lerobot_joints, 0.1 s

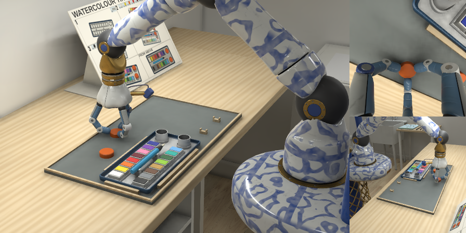R joints 2 44 1 85 -2 52 -91, 594 -11 13, 0 -1 -100, -1 100 -1, 31, tips 0 -25 132, 20 11 132, -19 11 131. Torso joints 527. Base. Camera -178 1164 716, 41 -81 -42, -89 -45 0
{"j1.pos": 1.9, "j2.pos": 43.6, "j3.pos": 1.3, "j4.pos": 84.7, "j5.pos": -1.6, "j6.pos": 51.9, "j7.pos": -90.5, "grip.pos": 21, "thumb_x.pos": 0.0, "thumb_y.pos": -24.5, "thumb_z.pos": 131.8, "index_x.pos": 19.9, "index_y.pos": 11.2, "index_z.pos": 131.7, "middle_x.pos": -19.5, "middle_y.pos": 11.2, "middle_z.pos": 131.3, "t1.pos": 526.9, "forward.pos": 0.0, "left.pos": 0.0, "turn_left.pos": 0.0}

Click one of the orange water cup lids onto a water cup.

{"j1.pos": 2.0, "j2.pos": 41.6, "j3.pos": 1.5, "j4.pos": 84.2, "j5.pos": -1.7, "j6.pos": 54.4, "j7.pos": -90.5, "grip.pos": 11, "thumb_x.pos": 0.0, "thumb_y.pos": -22.4, "thumb_z.pos": 130.5, "index_x.pos": 16.5, "index_y.pos": 9.4, "index_z.pos": 130.3, "middle_x.pos": -16.3, "middle_y.pos": 9.4, "middle_z.pos": 129.6, "t1.pos": 526.9, "forward.pos": -0.1, "left.pos": 0.0, "turn_left.pos": 0.0}
